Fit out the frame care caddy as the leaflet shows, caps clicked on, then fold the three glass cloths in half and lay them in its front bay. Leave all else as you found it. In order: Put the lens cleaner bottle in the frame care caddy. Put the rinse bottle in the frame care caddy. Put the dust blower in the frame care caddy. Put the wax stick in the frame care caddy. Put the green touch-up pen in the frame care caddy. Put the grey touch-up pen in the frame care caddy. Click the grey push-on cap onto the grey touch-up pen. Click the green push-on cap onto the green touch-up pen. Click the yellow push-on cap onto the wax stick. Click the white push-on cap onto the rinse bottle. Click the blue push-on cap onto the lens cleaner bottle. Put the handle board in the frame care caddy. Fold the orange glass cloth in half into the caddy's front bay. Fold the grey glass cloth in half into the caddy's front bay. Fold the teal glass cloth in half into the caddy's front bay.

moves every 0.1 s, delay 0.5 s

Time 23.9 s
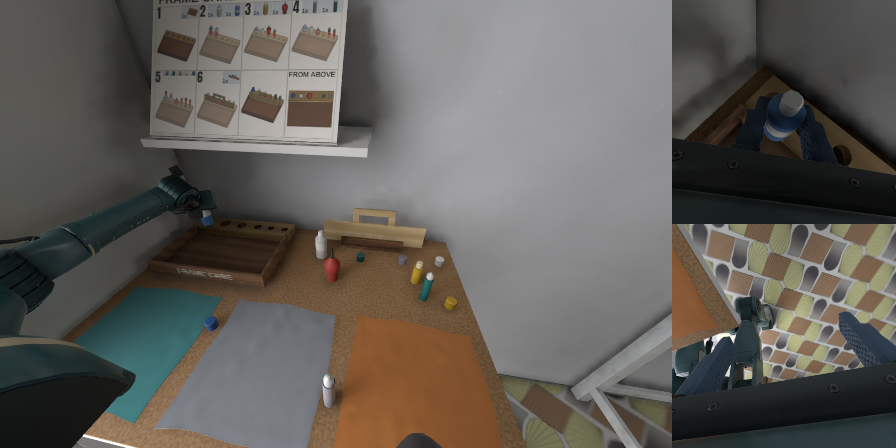C533 R599575256499600501595501469110e627542189 L389592412474564572594499535032e386557300 E518533

L497502507
L495503512
L494503514
L493504515
L493505515500500501500
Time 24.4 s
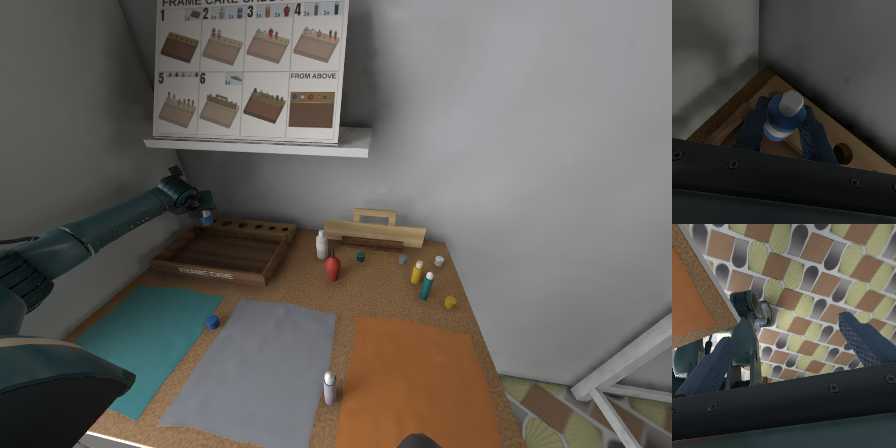C533 R599575256499600501595501469110e627542189 L389592413474564572594499535032e387557300 E518533

L495505513
L497506509
L498506505
L498505503
L499502502
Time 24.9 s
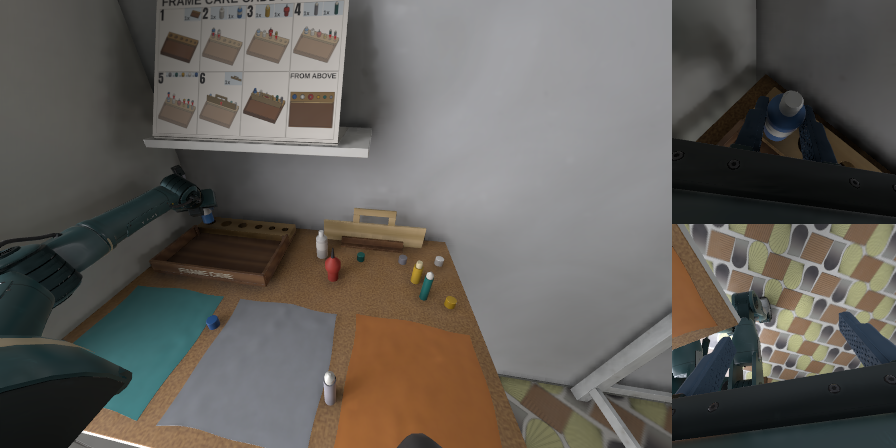C533 R599575256499600501595501469110e627542189 L386594420474564572594500534032e393559306 E518533

hold
hold
hold
hold
L500501499
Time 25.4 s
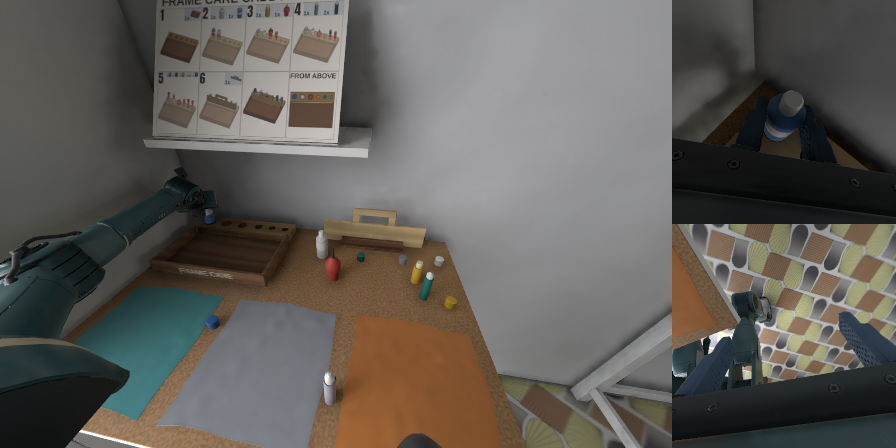C533 R599575256499600501595501469110e627542189 L385597423473564572594500534032e396560308 E518533

L500503499
L499504500500500499500
L500505500
L500506500
L501506500
L500505500
L500505500
L500506500
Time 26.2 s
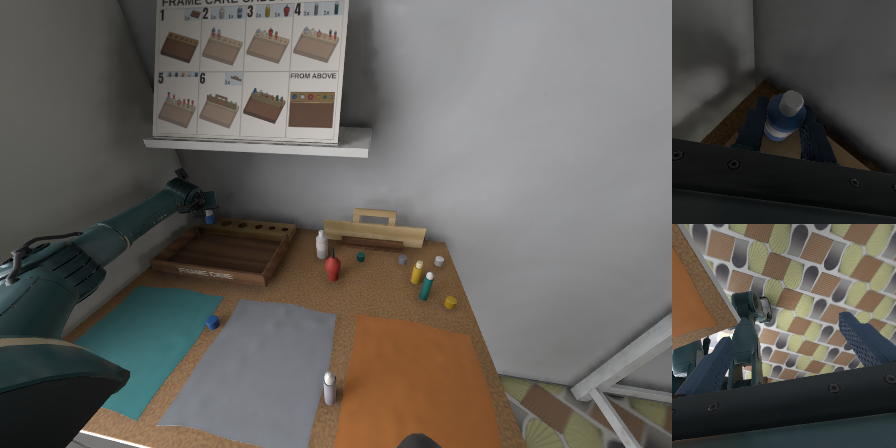C533 R599575256499600501595501469110e627542189 L384598423474564572594499535032e396561308 E518533

L500506500
L500506500
L500505500
L500505500
L500506500
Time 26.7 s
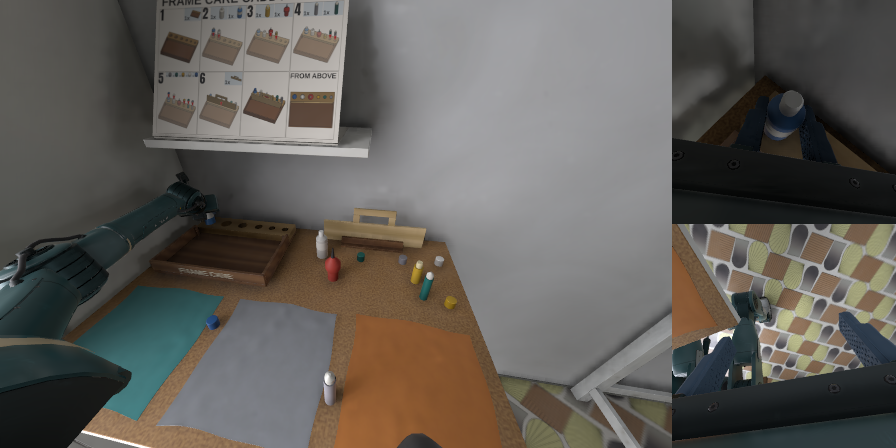C533 R599575256499600501595501469110e627542189 L385601423474564572594499534032e397562308 E518533

L500506500
L500501500
hold
hold
hold
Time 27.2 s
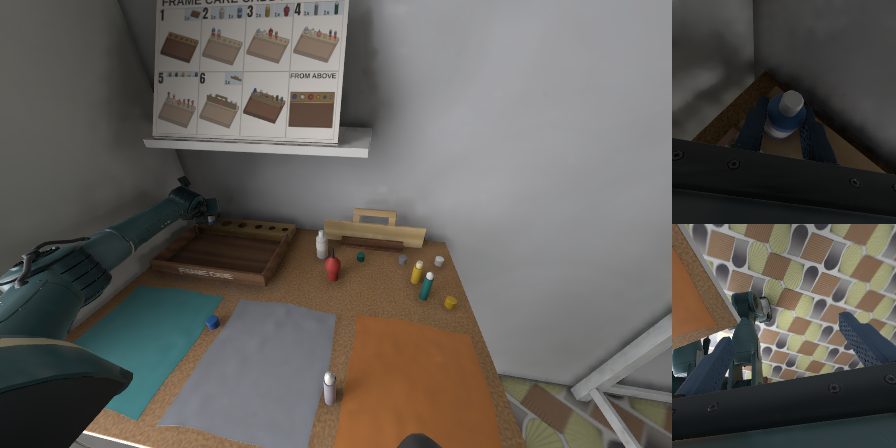C533 R599575256499600501595501469110e627542189 L385604423474564572594499535032e397563309 E518533

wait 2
L500501500500500500521
L500501500499500500500
hold
L500499500
hold
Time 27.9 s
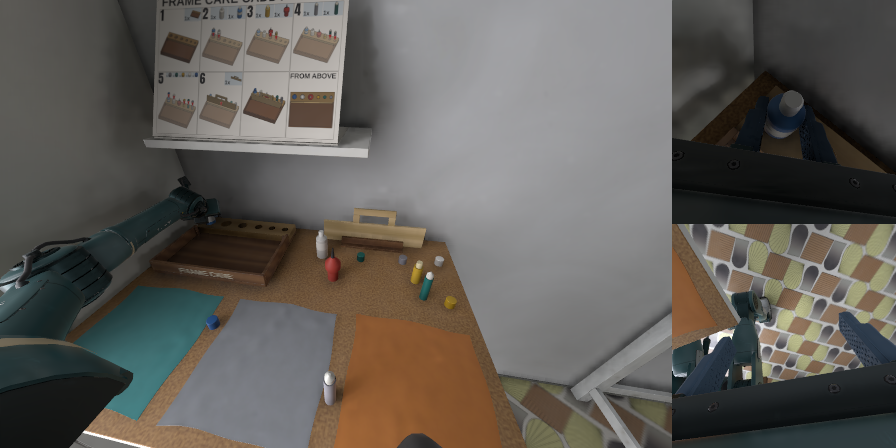C533 R599575256499600501595501469110e627542189 L385604423474564572594499535032e397563309 E518533

hold
L502494494
L505487488501500500500
L509481482
L516480479501502500500
L526485480500507500500
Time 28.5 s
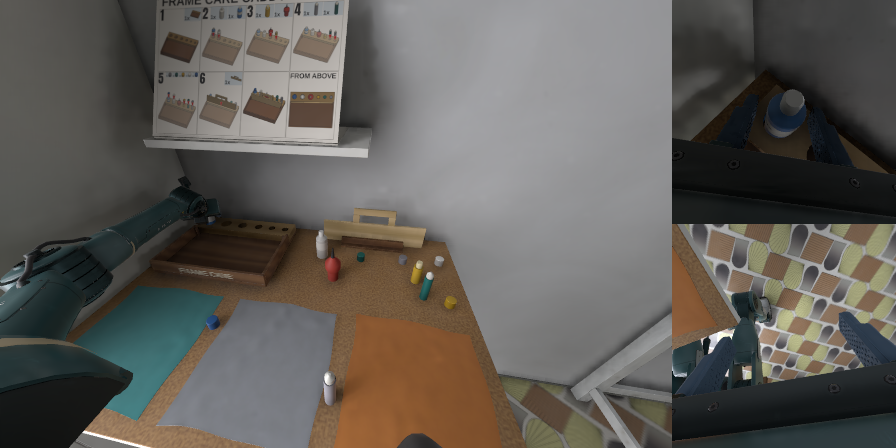C533 R599575256499600501595501469110e627542189 L385604423474565571594500535053e397563309 E518533

L534492482500512500500
L539496484500514500500
L540498485499515500500
L541498486499515500500
L540498486500514500500
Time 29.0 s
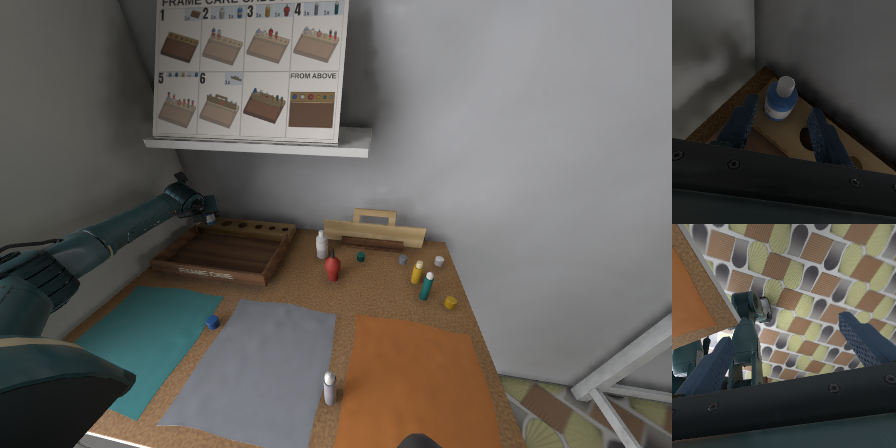C533 R599575256499600501595501469110e627542189 L390596415475564573595499532053e387559300 E518533

L536498487500512500500
L530498488500510500500
L522499492500508500500
L514500495499505500500
L508500497499503500500
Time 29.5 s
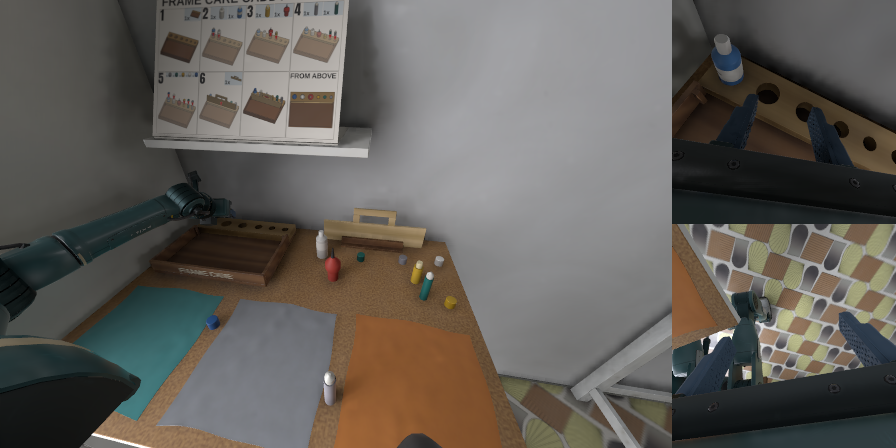C533 R599575256499600501595501469110e627542189 L411594406495564577600500507053e383557295 E518533

hold
hold
hold
L507500499500503500500
L516500496500507500500
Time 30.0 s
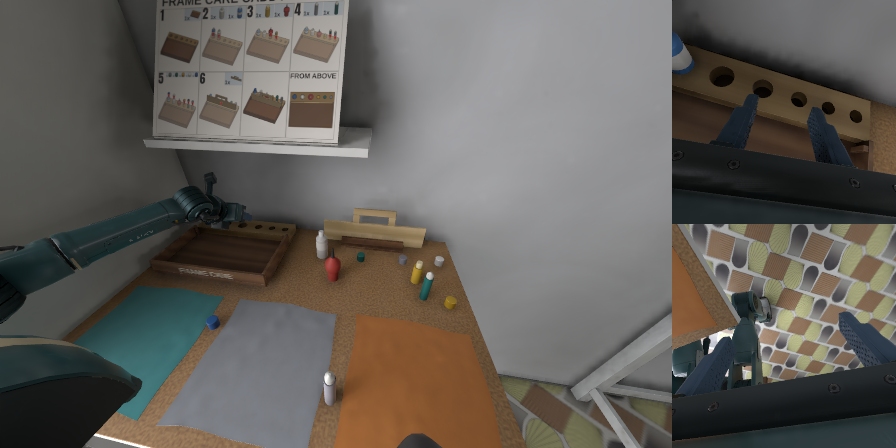C533 R599575256499600501595501469110e627542189 L424593402506564577600500492053e383557294 E518533

L526500493500511500500
L532501491500513500500
L536501490500514500500
L536501490500515500500e503500504
L536501490500515500500e504501505
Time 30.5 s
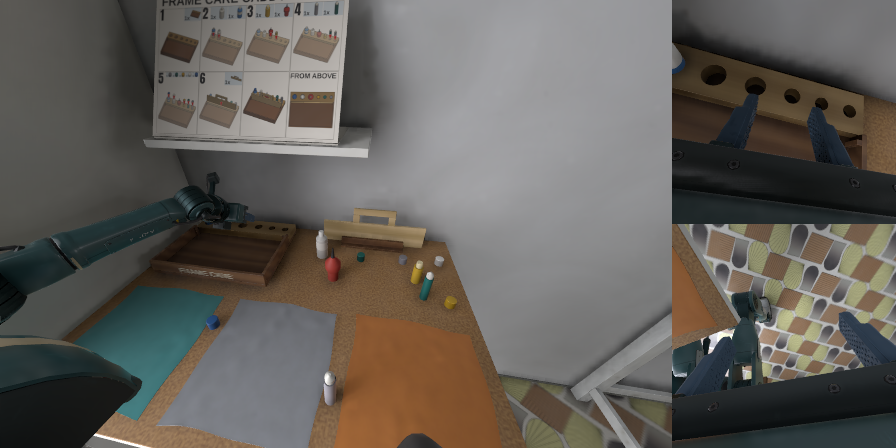C533 R599575256499600501595501469110e627542189 L427593401510564576599500487053e383557295 E518533

L536500490500515500500e505502506
L536500490500515500500
L535500490500515500500
L535501490500515500500
L535501490500515500500
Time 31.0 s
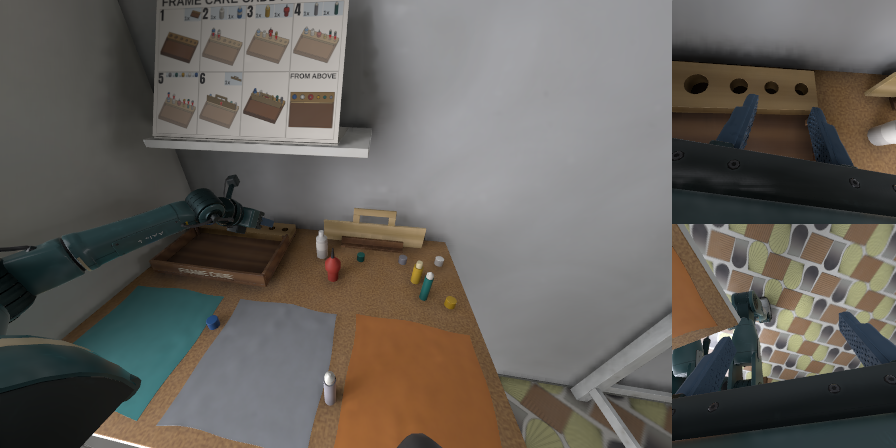C533 R599575256499600501595501469110e627542189 L446593396529564571592501461053e384558297 E518533

L535501489499515500500
L535501489499514500500
L534501489500515500500
L533504491500514499500
L528511496500510499500
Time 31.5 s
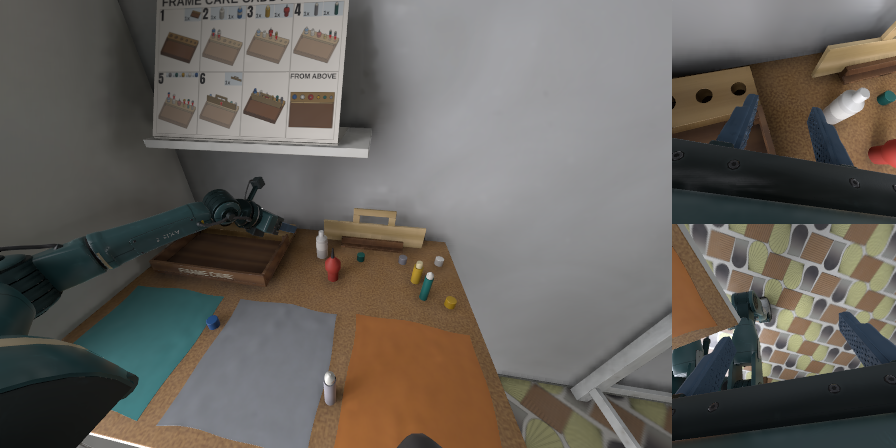C533 R599576256499600501595501469110e627542189 L466593390548564560578501437053e389560301 E518533

L523519501500506500500
L517523504
L512523506
L507519505500500500500
L504513504
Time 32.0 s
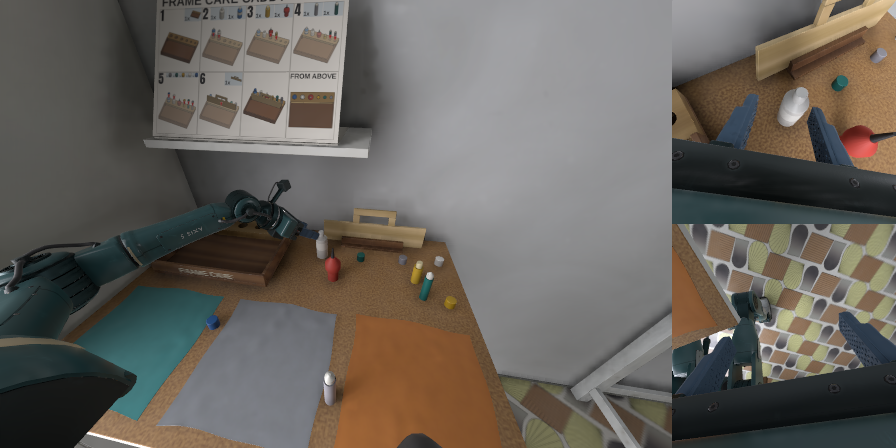C533 R599576256499600501595501469110e627542189 L483596385562564546560500420053e396565307 E518533

L502506502
hold
hold
L500499500500500500494
hold
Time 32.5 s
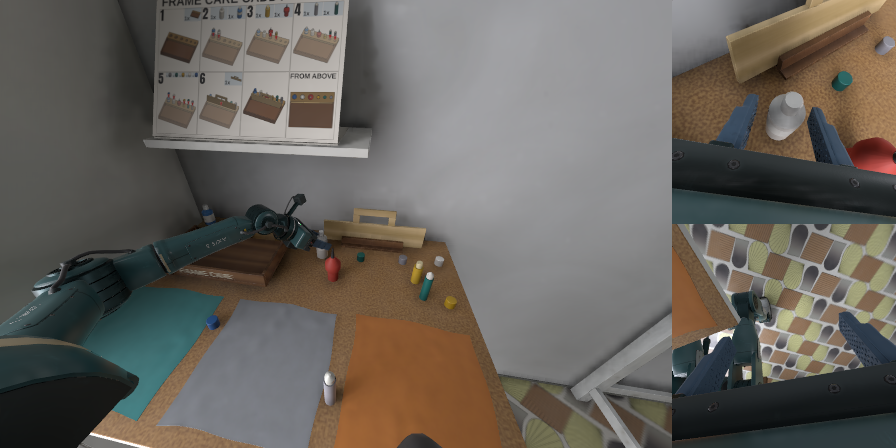C533 R599575256499600501595501469110e627542189 L489606388562564544558500418053e402570310 E518533

L500500500500500500494
L500500500500500500494
L500500500500500500494
L500500500500500500494
L500500500500500500494
L500500500500500500494
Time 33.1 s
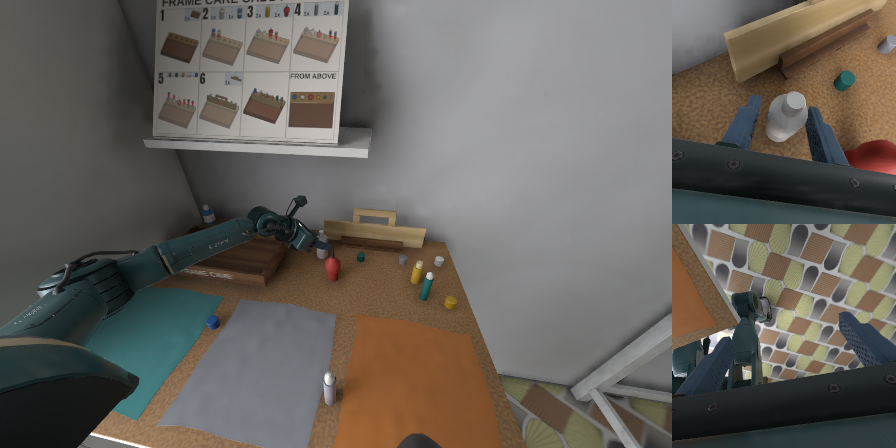C533 R599576256499600501595501469110e627542189 L490607388562564545558500418044e402570310 E518533

hold
L500500500500500500494
hold
hold
L500491500
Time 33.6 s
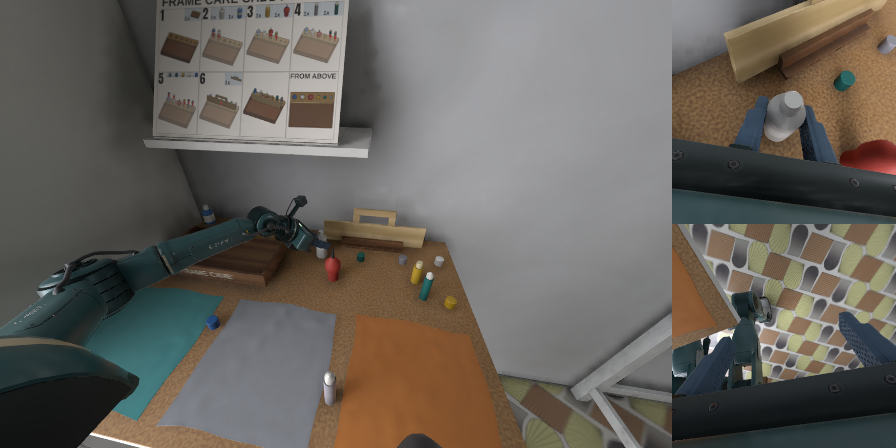C533 R599576256499600501595501469110e627542189 L490607388562564545558500418033e402570310 E518533

L500481500
L498470500
L494467501500499500500e494484502
L484473505500495500500
L473485509500491500500
L463493512500488500500
L458498512500487500500
L457500512500486500500
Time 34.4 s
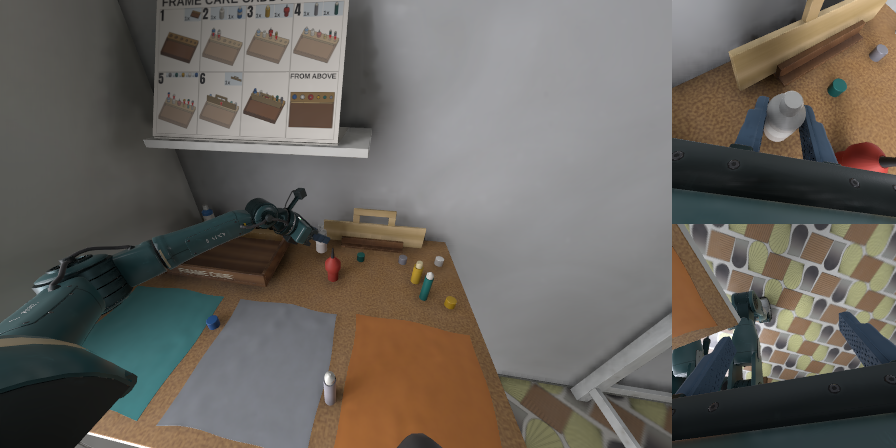C533 R599576256499600501595501469110e627542189 L489597388562564545558500419033e401565310 E518533

L456501513500486500500
L455501513500486500500
L456500512500486500500
L456500512500486500500
L456500512500486500500
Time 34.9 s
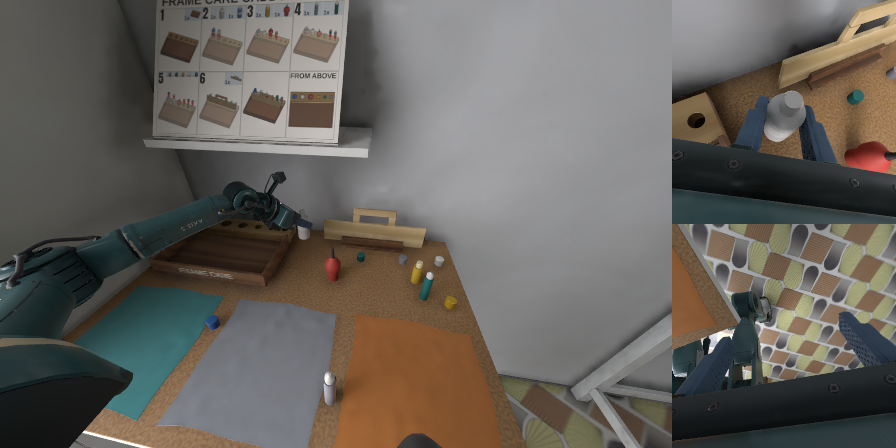C533 R599575256499600501595501469110e627542189 L471591393553564556573500431033e393561305 E518533

L456500512500486500500
L456500513501486500500
L457501515500486500500
L458502517500486500500
L458502519500486501500
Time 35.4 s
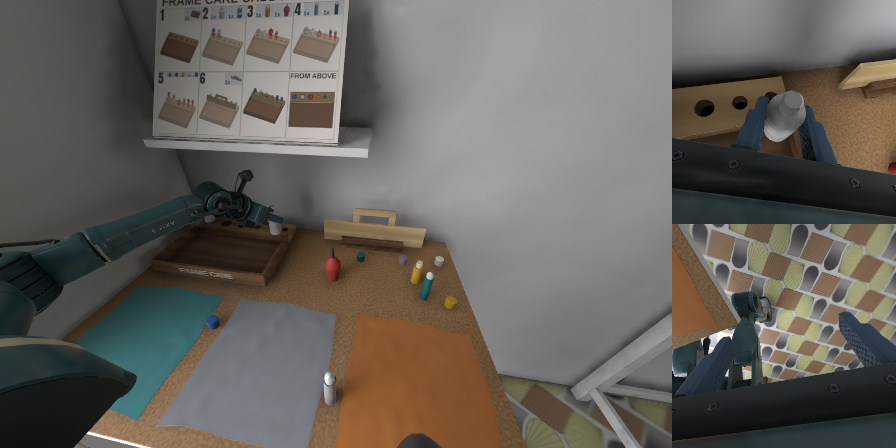C533 R599575256499600501595501469110e627542189 L447591400536564567588500453033e386558299 E518533

L459502520500486501500
L459502520500485500500e506499507
L459503520501486500500
L465504518501488500500
L475507515500491500500
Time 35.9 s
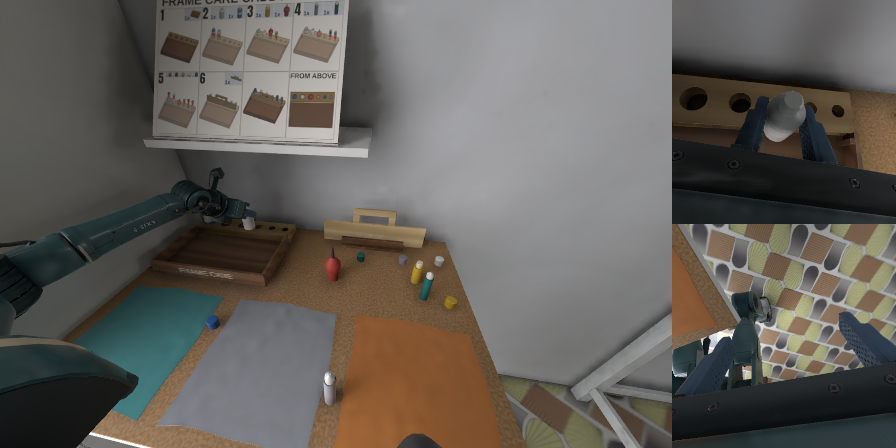C533 R599575256499600501595501469110e627542189 L424592408518564575597500477033e385557298 E518533

L486508511
L495508507
L499505503
hold
hold
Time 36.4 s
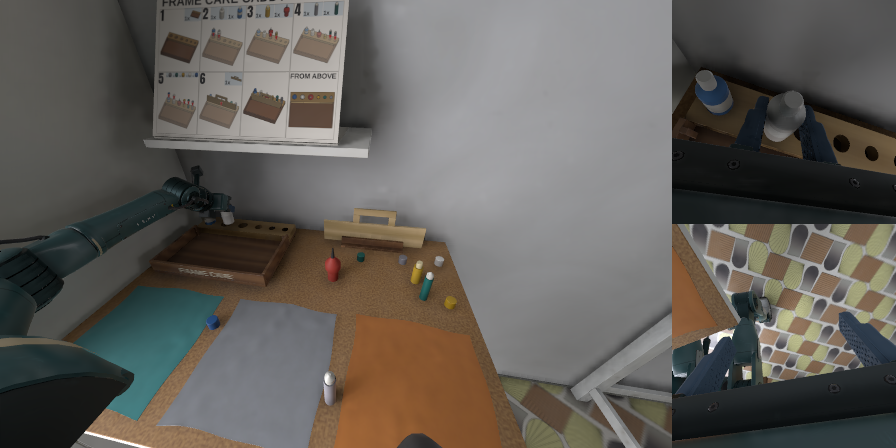C533 R599575256499600501595501469110e627542188 L403594418499564577600500501033e390558303 E518533

L500500500
hold
L500501500
L500501500
L500503500
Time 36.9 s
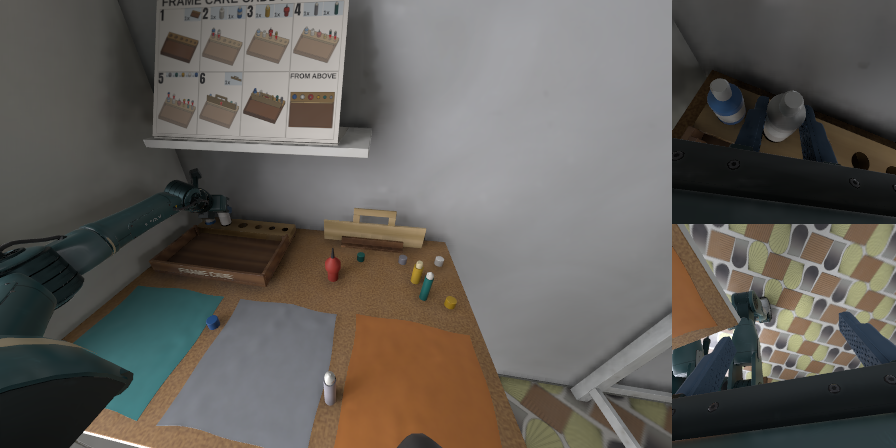C533 R599575256499600501595501469110e627542188 L401597421498564577600500503033e391560304 E518533

L500504500500500501500
L500505500
L500506500
L500506500
L500505500
L500505500
L500505500
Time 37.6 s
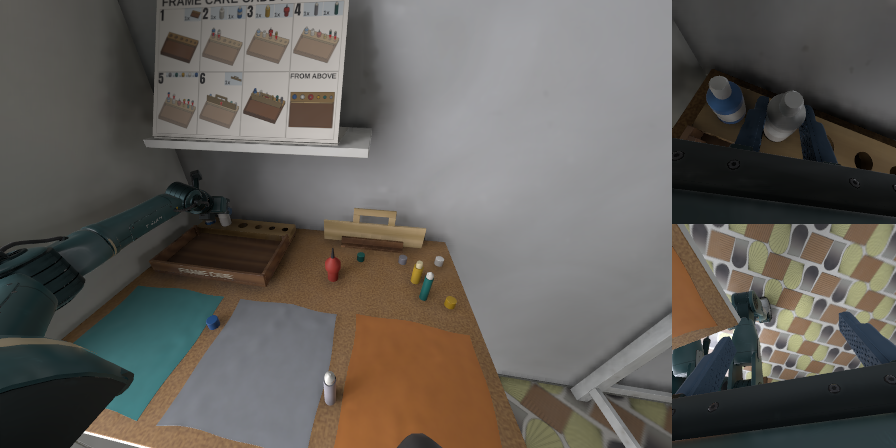C533 R599575256499600501595501469110e627542189 L401599421497564577600501503033e392560304 E518533

L500505500
L500505500
L500505500
L500506500
L500506500
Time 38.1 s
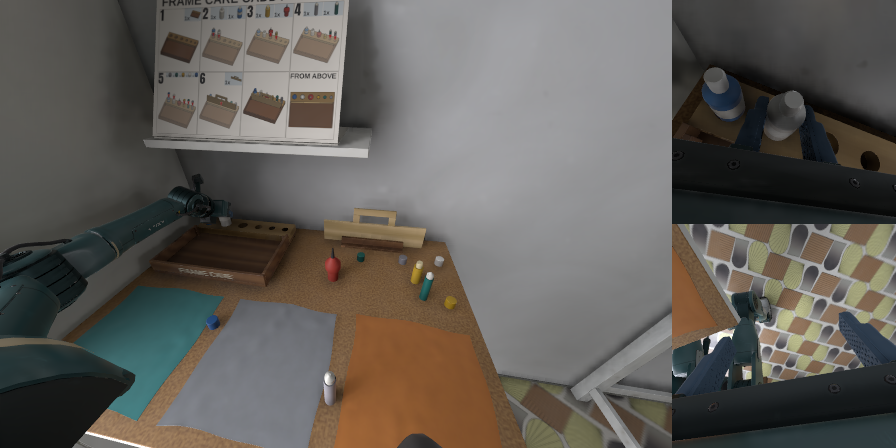C533 R599575256499600501595501469110e627542189 L401602421497564577600501503033e392561304 E518533

L500505500
hold
L500501500
hold
hold
